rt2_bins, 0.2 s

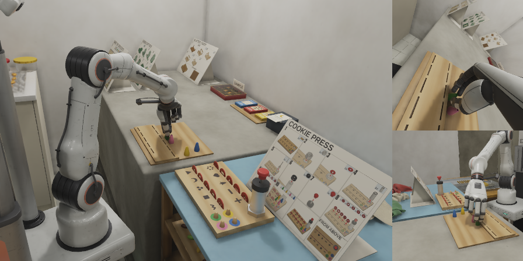R 583 275 871, 11 -9 -99, 57 82 -1, 13, tips 21 50 176, 34 84 178, 9 84 177, -15 57 94, -30 55 84. Base. Camera -196 -792 1520, 60 67 -44, 76 -65 6

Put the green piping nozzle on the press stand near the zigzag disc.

0 128 128 119 128 128 128 255 128 130 128 128 124 128 128 125 128 128 128 128 128 128 128 128 128 128
